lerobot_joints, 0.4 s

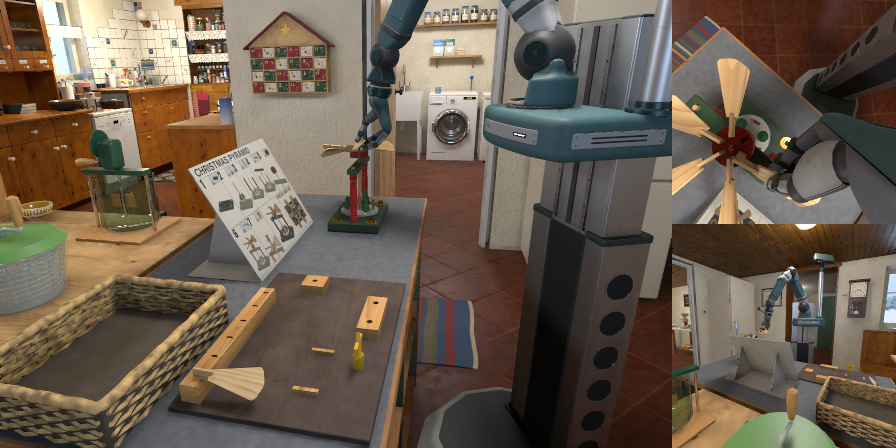R joints 48 25 124 21 155, 373 -349 265, 64 -34 -69, -65 23 -72, 0, tips 15 41 124, 22 52 125, 3 54 125. Torso joints 800. Base. Camera 630 925 479, -13 -93 -34, -99 15 -3
{"j1.pos": 48.2, "j2.pos": 25.0, "j3.pos": 124.2, "j4.pos": 20.6, "j5.pos": 155.1, "grip.pos": 0, "thumb_x.pos": 15.2, "thumb_y.pos": 40.5, "thumb_z.pos": 124.5, "index_x.pos": 22.3, "index_y.pos": 51.8, "index_z.pos": 125.3, "middle_x.pos": 3.4, "middle_y.pos": 54.4, "middle_z.pos": 124.8, "t1.pos": 799.6, "forward.pos": 0.0, "left.pos": 0.0, "turn_left.pos": 0.0}

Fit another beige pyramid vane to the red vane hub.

{"j1.pos": 48.3, "j2.pos": 25.5, "j3.pos": 124.2, "j4.pos": 19.9, "j5.pos": 155.1, "grip.pos": 0, "thumb_x.pos": 17.1, "thumb_y.pos": 58.0, "thumb_z.pos": 117.8, "index_x.pos": 20.1, "index_y.pos": 39.2, "index_z.pos": 119.5, "middle_x.pos": 4.0, "middle_y.pos": 48.7, "middle_z.pos": 122.0, "t1.pos": 799.6, "forward.pos": 0.1, "left.pos": 0.0, "turn_left.pos": 0.0}
